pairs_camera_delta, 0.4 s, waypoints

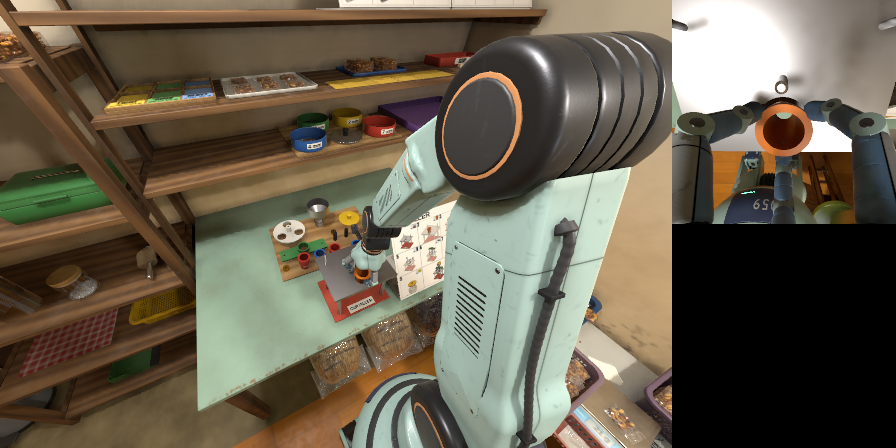R 82 150 699, -8 62 78, 99 13 0, 44, tips 0 -30 146, 26 15 146, -26 14 146. Base. Head -24 44. Camera 1576, 0 -72 -70

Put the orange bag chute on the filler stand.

position x=+0 y=+1 z=+1 rotation rx=+0.2 ry=+0.0 rz=+0.0 grip=-15 thumb thumb_x=+0 thumb_y=+3 thumb_z=-1 index index_x=-4 index_y=-2 index_z=-1 middle middle_x=+4 middle_y=-2 middle_z=-1 | head pan=+0.1 tilt=+0.0
